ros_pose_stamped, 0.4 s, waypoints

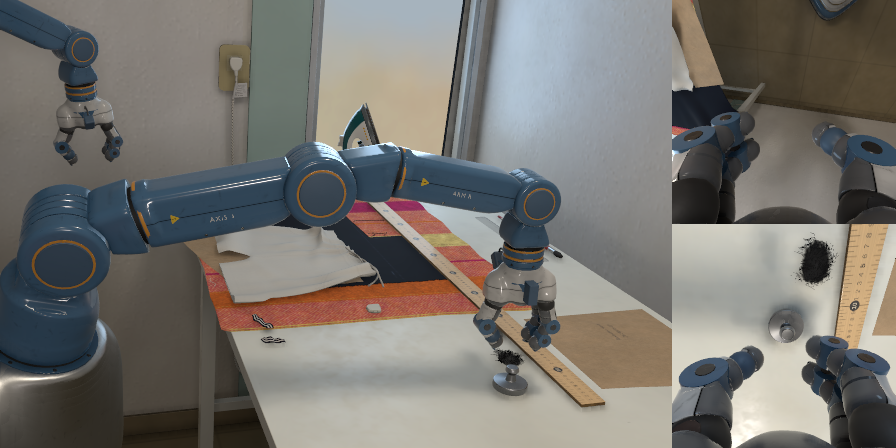R 425 -685 945, 3 -4 -100, 61 -79 5, 36, tips 0 -30 116, 15 29 117, -15 29 117. L 496 235 1053, 17 2 -99, -80 59 -13, 50, tips 0 37 116, 15 -35 117, -15 -35 117. Camera -661 -902 1466, 85 42 -32, 46 -88 7
right_pose: {position: {x: 0.4252, y: -0.6850, z: 0.9453}, orientation: {x: 0.946, y: 0.322, z: 0.007, w: 0.026}}
right_gripper: {position: 0.0361}
right_thumb: {thumb_x: 0.0000, thumb_y: -0.0301, thumb_z: 0.1159}
right_index: {index_x: 0.0152, index_y: 0.0285, index_z: 0.1173}
right_middle: {middle_x: -0.0150, middle_y: 0.0285, middle_z: 0.1174}
left_pose: {position: {x: 0.4959, y: 0.2355, z: 1.0535}, orientation: {x: -0.453, y: 0.887, z: -0.031, w: 0.080}}
left_gripper: {position: 0.0499}
left_thumb: {thumb_x: 0.0000, thumb_y: 0.0374, thumb_z: 0.1158}
left_index: {index_x: 0.0152, index_y: -0.0352, index_z: 0.1174}
left_middle: {middle_x: -0.0154, middle_y: -0.0351, middle_z: 0.1174}

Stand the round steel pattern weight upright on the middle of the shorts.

right_pose: {position: {x: 0.4287, y: -0.6862, z: 0.8853}, orientation: {x: 0.946, y: 0.322, z: 0.012, w: 0.034}}
right_gripper: {position: 0.0313}
right_thumb: {thumb_x: 0.0000, thumb_y: -0.0281, thumb_z: 0.1165}
right_index: {index_x: 0.0152, index_y: 0.0265, index_z: 0.1173}
right_middle: {middle_x: -0.0150, middle_y: 0.0265, middle_z: 0.1169}
left_pose: {position: {x: 0.4959, y: 0.2354, z: 1.0535}, orientation: {x: -0.453, y: 0.887, z: -0.031, w: 0.080}}
left_gripper: {position: 0.0498}
left_thumb: {thumb_x: 0.0000, thumb_y: 0.0377, thumb_z: 0.1164}
left_index: {index_x: 0.0152, index_y: -0.0353, index_z: 0.1174}
left_middle: {middle_x: -0.0154, middle_y: -0.0353, middle_z: 0.1173}
